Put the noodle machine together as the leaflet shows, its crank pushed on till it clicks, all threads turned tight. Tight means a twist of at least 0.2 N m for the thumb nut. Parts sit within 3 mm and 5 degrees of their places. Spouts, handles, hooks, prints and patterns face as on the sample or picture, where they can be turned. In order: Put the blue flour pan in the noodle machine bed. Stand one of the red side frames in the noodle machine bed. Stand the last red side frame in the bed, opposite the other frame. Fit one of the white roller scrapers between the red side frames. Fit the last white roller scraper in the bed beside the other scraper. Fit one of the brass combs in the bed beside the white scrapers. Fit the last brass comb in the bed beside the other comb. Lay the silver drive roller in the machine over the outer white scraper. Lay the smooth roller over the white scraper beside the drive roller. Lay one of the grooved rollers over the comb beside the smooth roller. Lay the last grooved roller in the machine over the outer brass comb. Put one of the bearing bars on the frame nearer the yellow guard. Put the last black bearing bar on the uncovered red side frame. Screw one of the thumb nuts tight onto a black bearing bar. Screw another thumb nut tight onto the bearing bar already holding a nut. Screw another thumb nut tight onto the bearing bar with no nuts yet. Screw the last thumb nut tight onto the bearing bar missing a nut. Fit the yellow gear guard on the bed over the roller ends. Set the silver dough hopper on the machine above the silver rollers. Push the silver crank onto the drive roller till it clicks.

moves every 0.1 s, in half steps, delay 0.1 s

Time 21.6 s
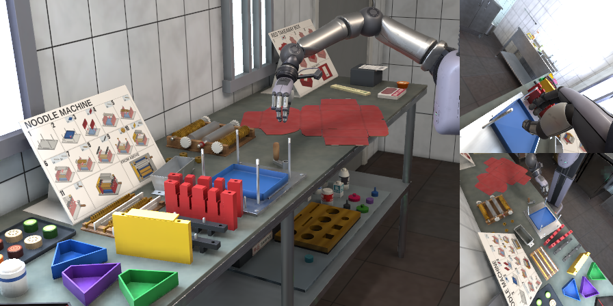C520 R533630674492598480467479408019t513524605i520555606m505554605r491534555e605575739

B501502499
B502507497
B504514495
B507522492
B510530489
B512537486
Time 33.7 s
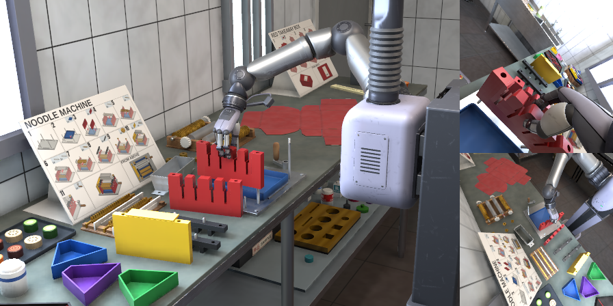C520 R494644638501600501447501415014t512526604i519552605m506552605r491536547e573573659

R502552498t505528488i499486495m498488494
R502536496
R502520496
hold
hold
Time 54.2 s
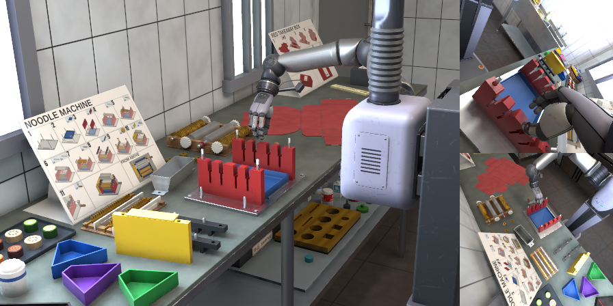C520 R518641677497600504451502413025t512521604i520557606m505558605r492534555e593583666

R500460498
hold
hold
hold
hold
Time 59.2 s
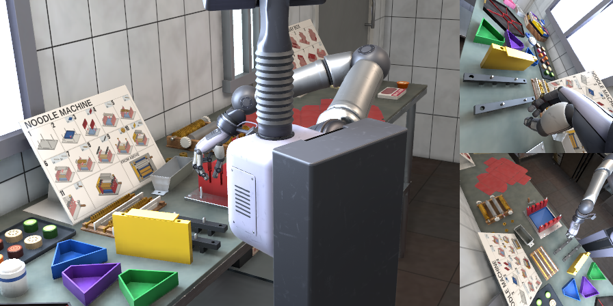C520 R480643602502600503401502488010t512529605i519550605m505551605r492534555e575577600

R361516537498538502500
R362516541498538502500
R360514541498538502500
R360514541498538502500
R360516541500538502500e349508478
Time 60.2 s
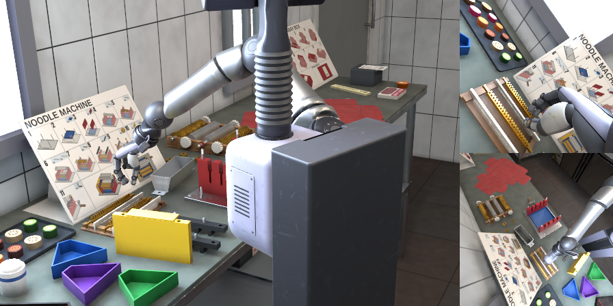C520 R428652617501600499408501539011t512528605i519551605m505551605r492534555e514569596

R469532509502516502500
R486516503
hold
hold
hold
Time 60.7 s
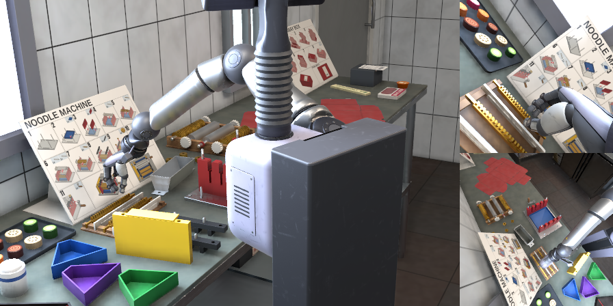C520 R422657618500600500412500547011t512528605i519551605m505551605r492534555e504573592

hold
hold
hold
R502498500
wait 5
Re512512519
R500500496e524524534
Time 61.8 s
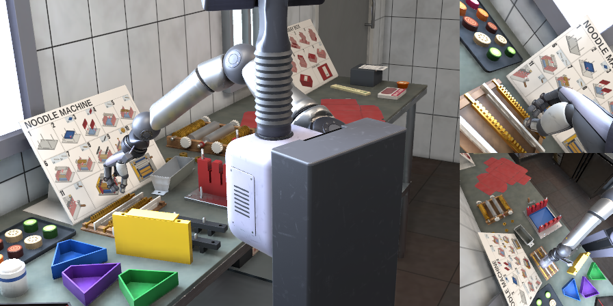C520 R422657619500600500412500547011t512528605i519551605m505551605r492534555e504573592

Re535538547
Re538550552
Re540558552
Re540566550
Re535572545
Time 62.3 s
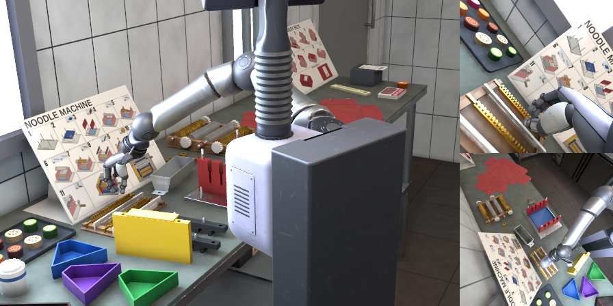C520 R422657618500600500412500547011t512528605i519551605m505551605r492534555e510580600

Re532576539
Re530580533
Re525576525
R502498500
hold
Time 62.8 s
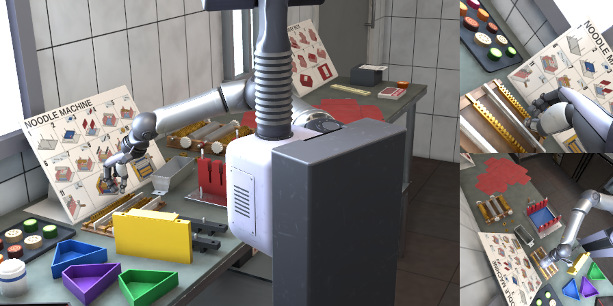C520 R422657618500600500412500547011t512528605i519551605m505551605r492534555e516597609

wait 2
R500498498
hold
R500500498
R500512498e500514502
R498530496
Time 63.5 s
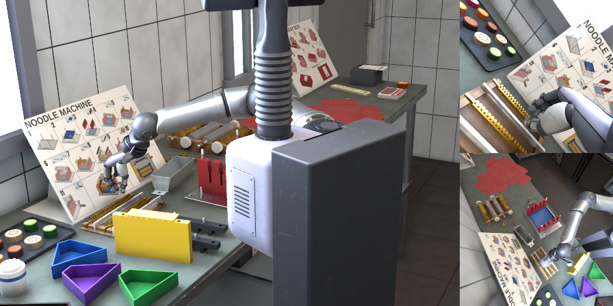C520 R422657619500600500412500547011t512528605i519551605m505551605r492534555e517598609

R498546496
R498556496
R498554496
R500550496
R500542496
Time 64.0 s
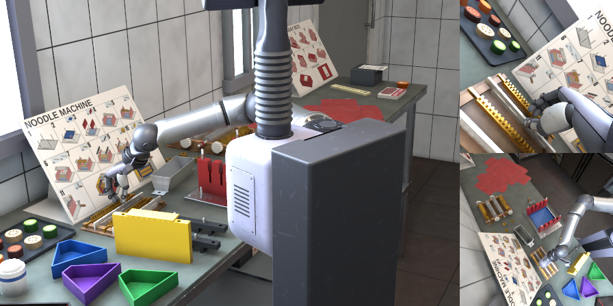C520 R422665619500600500412500547011t512528605i519551605m505551605r492534555e515603609

R500534498
R500524498
hold
R500506498m500502500
hold
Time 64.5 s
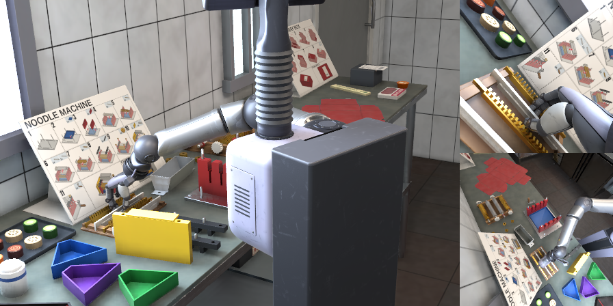C520 R422672618500600500412500547010t512528605i519551605m505549605r492534555e514606609

hold
Rm501503501
Rt500506500i500497501m500502501
hold
Ri500495500
Rt501505498i500498499m500499500
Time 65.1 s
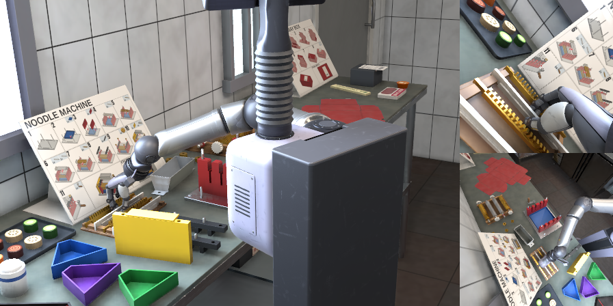C520 R422672618500600500412500547007t512530606i520549606m505550605r492534555e514606609

Rt501510496i499495498m500497499r500500499
Rt502515494i499493497m500495498r500500497
Rt502517494i499492497m500495498
Rt502516494
Rr500500498
Rr500500498
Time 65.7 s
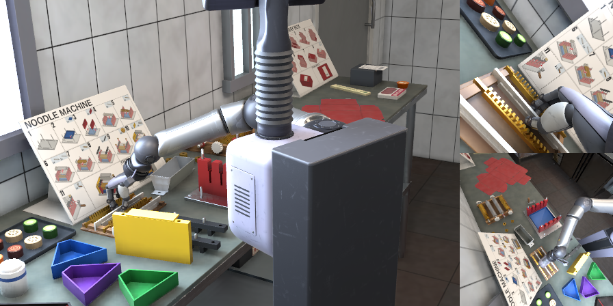C520 R422672618500600500412500547005t513531605i520548606m505549604r492534551e514606609

hold
Rr500500498
R500498498
R500484498
R500462498r500501498e508488503
R498430498e510474503
R500402498e512458503
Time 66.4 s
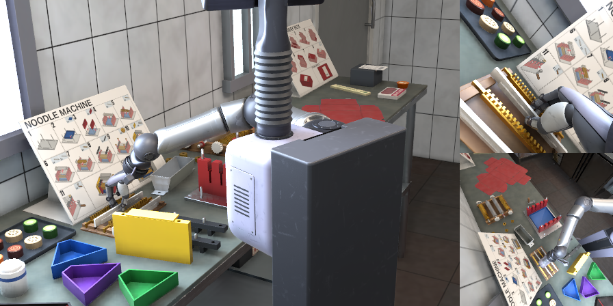C520 R422669619500600500412500547005t513531605i520549606m505549605r492535549e515605609

R500378498e512446501
R502364498500500500500t502515495m499494497r500501499e514438499
R513360505500502500500e524440499
R528364515e536444502
R556384532500502500500e559456510
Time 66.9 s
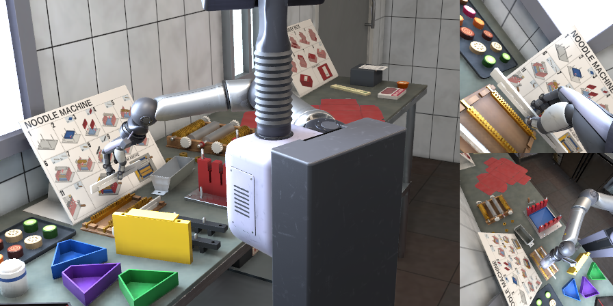C520 R422645619500600500412500548005t513531605i520549606m505549605r491536547e518595609

R582410550500502500500e580468516
R603442563e599486520
R616468570500502500500e609500519
R621486574500502500500
R621494574
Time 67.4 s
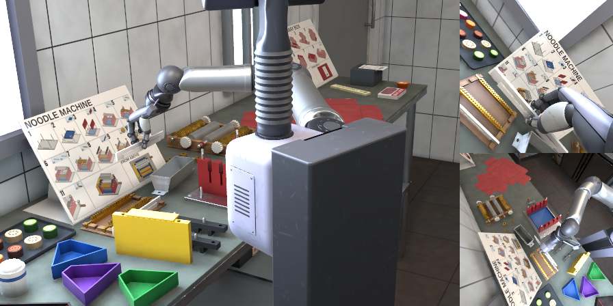C520 R440631630500600500413500549005t513531605i520549606m505549605r491536547e533589612

R621498574500502500500
R621498574e600518495
R623498575500504500500e594524492
R623498575e587526489
R623500575
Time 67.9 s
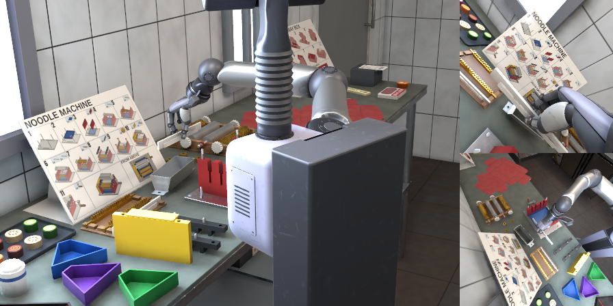C520 R464630646499600500413499550005t513531605i520549606m505549605r491536547e554592612

R621502576500502498500
R619508574
R612516570500502498500
R588528555
R560536536500502500500
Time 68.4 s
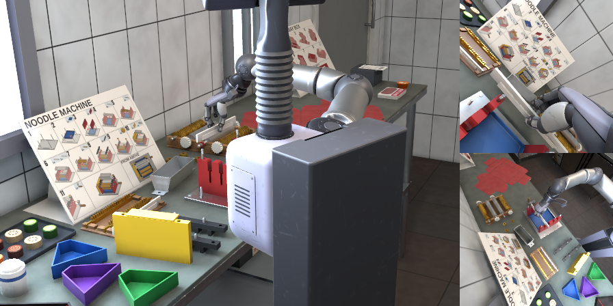C520 R487632661499600500414500551005t513531605i520549606m505549605r491536547e568596609

R532530517
R515516506502502500500
hold
hold
hold
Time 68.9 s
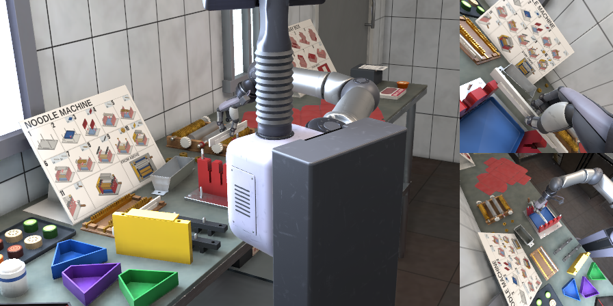C520 R494637665500600500415499552005t513531605i520549606m505549605r491536547e572598608

hold
hold
R498498496
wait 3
R496512498502500500500
R496528500504502500500
R496542500506502499500
R498550498
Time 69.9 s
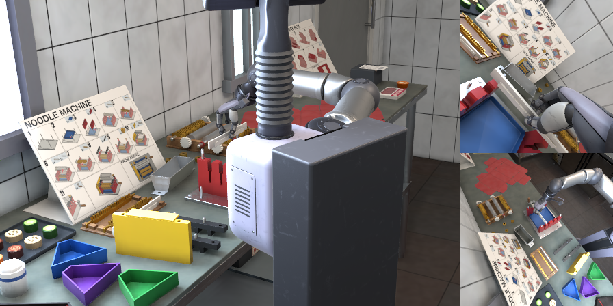C520 R493639665500600501415499552005t513531605i520549606m505549605r491536547e572599608

R498552498
R500552498i498491497m500494497e504520500
R500548498
R500542498
R500528498
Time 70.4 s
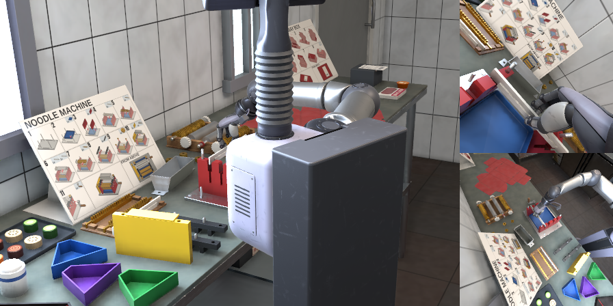C520 R493650665500600503415498553005t513531605i520548606m505549604r491536547e573602608

hold
hold
R498500496
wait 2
R500504498498502502500
R500510500
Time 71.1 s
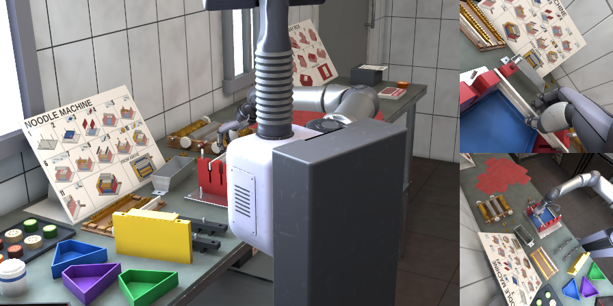C520 R493653665500600503415498553005t513531605i520548606m505549604r491536547e573603608

R502514500
R500514498
R500514498
R500512498
R500508498
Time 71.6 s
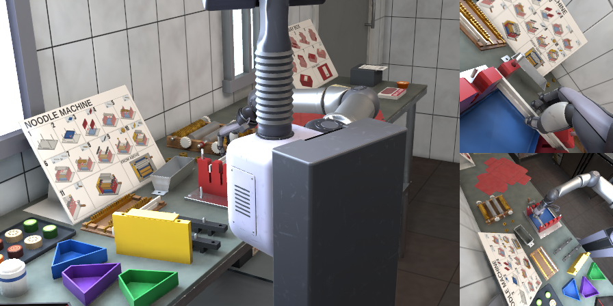C520 R493655665499600502416498554005t513531605i520548606m505549604r491536547e573603608

hold
hold
hold
R498506498
R498514498
R500522498
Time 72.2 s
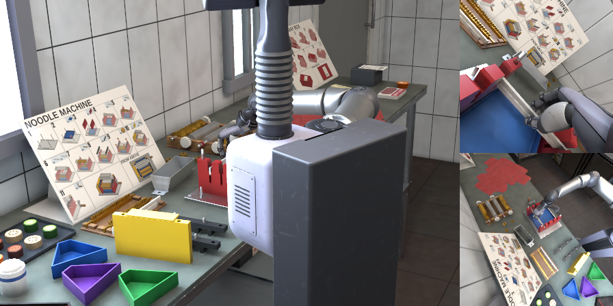C520 R493657665499600502416498554005t513531605i520548606m505549604r491536547e572604608

R500524498
R500526498
R500524498
R500516498
hold
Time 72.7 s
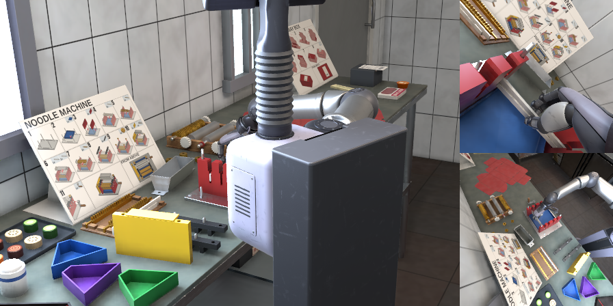C520 R493662665499600502416498554005t512531605i520548606m505549604r491536547e572605609

hold
hold
hold
Rt502511496i498493497m500495498
Rt501504499i499498499m500498499
Rt500499500i500501500m500501500
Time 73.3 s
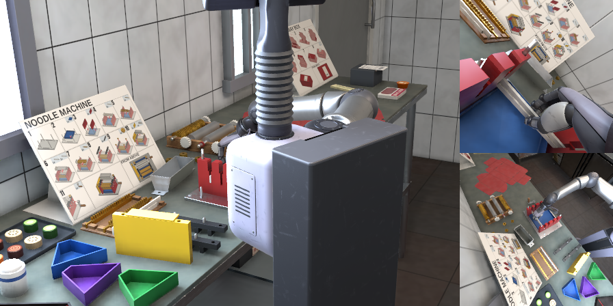C520 R493663665499600502416498554006t512531605i520548605m505549604r491536547e572605609

Rt500498500i501502500m500502500
Rt500497500i500503500m500504500
Rt500497500i500503500
Rt500497500i500503500
Rm500499501r500499504
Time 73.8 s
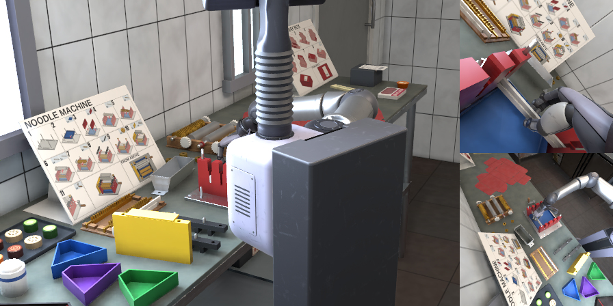C520 R493663665499600502416498554013t512527605i520552606m505553604r491536547e572605609

R498496498r500498505
R498480498i500499500r500498506
R498458498i500499500m500501500r500499505
R500434498m500501500
R500422498
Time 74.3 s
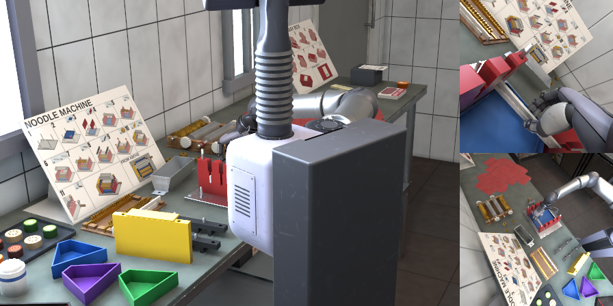C520 R493658665499600502416498554015t512526605i520552606m505553605r492534555e572604608

R500438498
R500462496
hold
hold
hold
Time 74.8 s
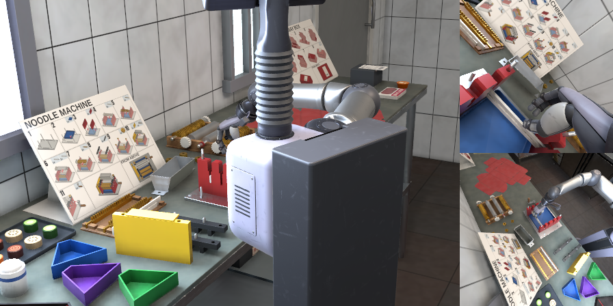C520 R493650665499600502416498554015t512526605i520552606m505553605r492534555e573602608

hold
R496454496t500502500i500499500m500498500
R489414489e494486503
R464396468500498500500
R439410442
R415440421498496500500
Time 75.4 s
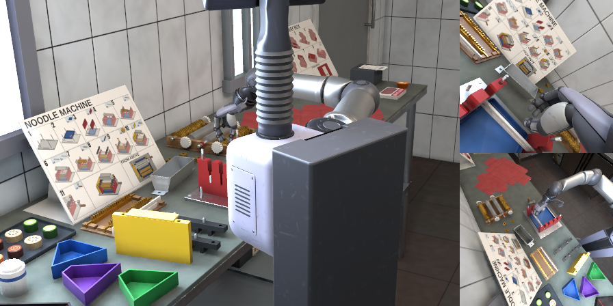C520 R490639663499600502415498553012t512527605i520551606m505551605r492534555e572600608

R400464408
R395484403498496498500
R393492401e441480516
R393498401500496500500e435480515
R391498399500496500500e427480514
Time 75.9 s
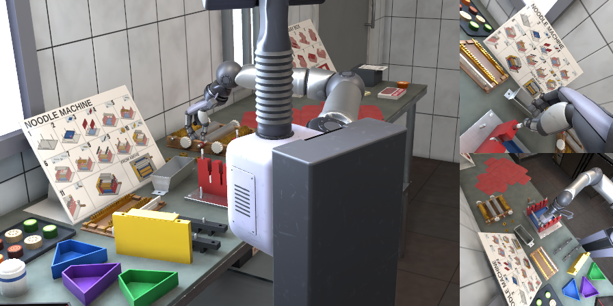C520 R471633645500600501414499551011t512527605i520551606m505551605r492534555e564595611

R391498399e419482513
R391498399
R393504399498496500500
R395516401
R402538408498496500500e405502498
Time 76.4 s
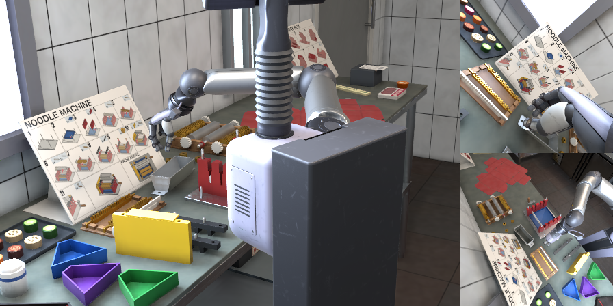C520 R449633625500600501413499550011t512527605i520551606m505551605r492534555e547591613

R413564419500496500500
R435594439
R457610458
R477602476500498500500
R491582487
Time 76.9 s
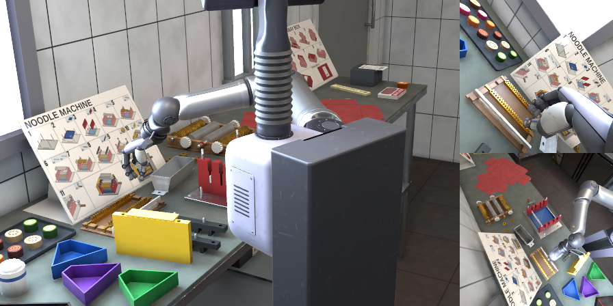C520 R435651612500600500412500548011t512528605i520551606m505551605r492534555e529595612

R497550494
hold
R500508498
Re502510502
hold
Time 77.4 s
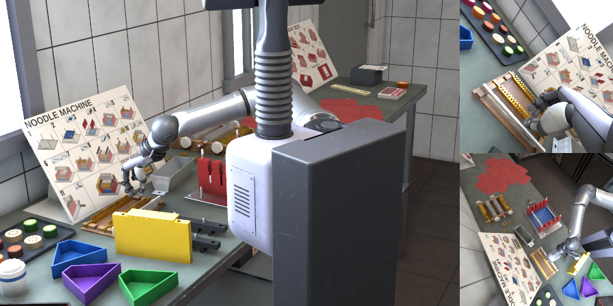C520 R434657612500600500412500547011t512528605i520551606m505551605r492534555e528597613

hold
hold
hold
R500514496
R500532496500498500500
R500548496
